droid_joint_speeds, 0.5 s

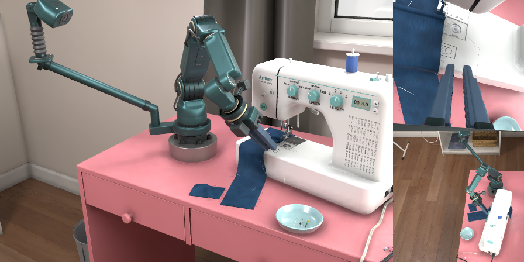R joints -8 27 98 44 69 32, 239 157 106, -18 63 -75, 75 58 31, 12. Camera 1266 -214 587, -91 16 -37, 19 98 -3

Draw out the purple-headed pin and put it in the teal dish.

[0.07, 0.16, 0.59, 0.25, 0.17, -0.19, 0.85]
